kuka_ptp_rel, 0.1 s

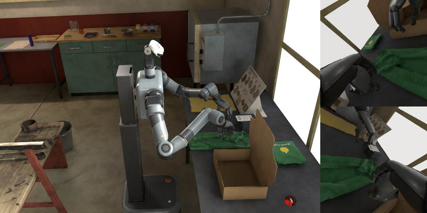R joints 6 52 -7 130 61 -73 -2, 504 -224 131, 5 3 -100, 75 66 6, 27, tips 17 25 124, 25 68 125, 6 69 124, -14 68 121. L joints 34 32 -42 117 31 -76 28, 547 6 120, 5 -3 -100, -81 58 -6, 27, tips 17 -25 123, 26 -69 124, 6 -69 124, -15 -69 121. Torso joints 633. Base. Camera 115 -1769 1210, 0 88 -48, 100 -2 -4

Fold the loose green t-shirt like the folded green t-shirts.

R: PTP_REL {A1 -0.16, A2 0.03, A3 0.12, A4 0.24, A5 -0.03, A6 -0.01, A7 0.08}
R: GRIP(26.8)
L: PTP_REL {A1 -0.07, A2 0.05, A3 0.00, A4 0.23, A5 -0.09, A6 -0.09, A7 0.08}
